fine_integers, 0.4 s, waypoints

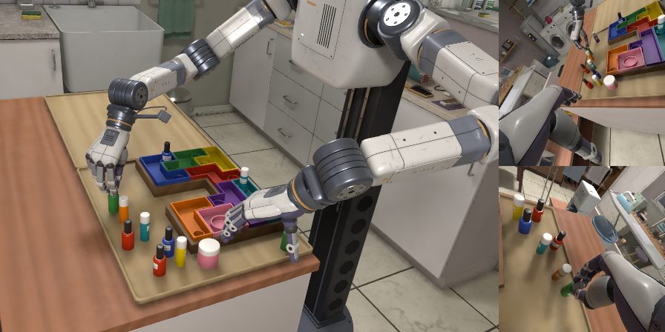R 639 -1 83, 0 0 -100, 68 73 0, 6, tips 15 36 124, 24 56 126, 6 57 125, -10 40 62, -21 39 56. L 479 420 198, 0 0 -100, -57 82 0, 96, tips 15 12 123, 21 -106 124, 4 -106 125, -13 -107 122, -28 -104 102. Base. Camera 854 953 715, -45 -74 -49, -88 46 12
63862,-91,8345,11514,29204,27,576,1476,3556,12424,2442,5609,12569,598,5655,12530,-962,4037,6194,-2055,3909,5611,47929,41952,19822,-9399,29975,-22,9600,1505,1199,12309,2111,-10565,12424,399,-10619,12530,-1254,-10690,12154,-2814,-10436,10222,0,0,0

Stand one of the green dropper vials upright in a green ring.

61199,-1807,14326,11517,29187,182,0,1659,5045,11903,2230,4686,12299,598,4855,12226,-956,4028,5799,-2045,3902,5322,47886,41979,19829,-9398,29972,-21,9600,1503,1196,12309,2111,-10564,12424,399,-10617,12531,-1256,-10692,12153,-2816,-10435,10223,-1,-4,0
